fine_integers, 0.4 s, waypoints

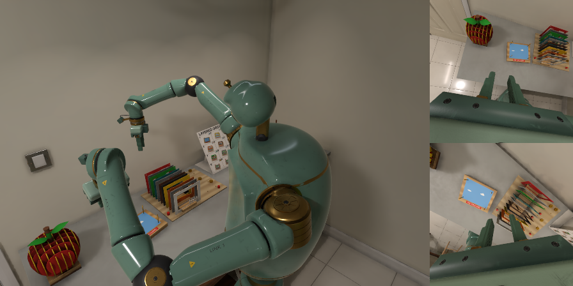R 485 -485 393, 0 0 -100, -9 -100 0, 34. L 513 18 464, 27 -46 -84, -81 -59 6, 28. Base. Camera 258 685 952, -10 -89 -44, -99 13 -2
48509,-48538,39340,-31347,1365,-41,3393,51291,1802,46399,24659,-12310,6716,2812,0,0,0

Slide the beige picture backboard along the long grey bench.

48572,-48572,29304,-31355,1365,103,3393,51349,1793,36355,24661,-12276,6605,2812,2,0,0
